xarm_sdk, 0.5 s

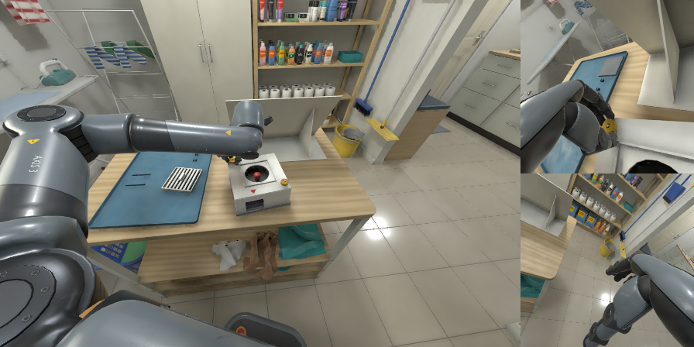R 380 -418 372, 1 0 -100, 100 0 1, 96, tips 17 -13 122, 29 106 123, 6 107 125, -18 107 121. L 561 234 108, 1 -1 -100, -40 -91 0, 19, tips 15 -28 123, 25 -64 124, 6 -64 124, -13 -40 66. Base. Head 15 45. Camera 128 20 512, 68 18 -71, 25 -97 0
right.set_servo_cartesian([379.9, -418.4, 372.0, 179.4, 0.0, 90.3])
right.set_gripper_position(850)
right.move_thumb(16.9, -12.7, 121.9)
right.move_index(29.1, 106.0, 123.5)
right.move_middle(5.6, 107.0, 124.6)
right.move_ring(-18.0, 106.8, 121.1)
left.set_servo_cartesian([560.8, 234.1, 108.4, 179.7, -0.5, -23.8])
left.set_gripper_position(172)
left.move_thumb(14.9, -27.7, 123.0)
left.move_index(25.0, -63.7, 124.5)
left.move_middle(5.6, -63.5, 124.4)
left.move_ring(-13.1, -40.3, 66.4)
base.move(0.0, 0.0, 0.0)
head.move(14.6, 45.2)

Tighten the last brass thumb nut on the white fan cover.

right.set_servo_cartesian([380.4, -418.5, 371.7, 179.5, 0.0, 90.3])
right.move_thumb(16.8, -12.7, 121.9)
right.move_index(29.1, 105.9, 123.5)
left.set_servo_cartesian([561.4, 234.0, 108.1, 180.0, -0.2, -28.3])
left.set_gripper_position(4)
left.move_thumb(19.6, -51.6, 115.7)
left.move_index(24.0, -53.3, 120.8)
left.move_middle(5.6, -52.6, 119.3)
left.move_ring(-13.2, -40.4, 61.0)
base.move(0.1, -0.1, 0.0)
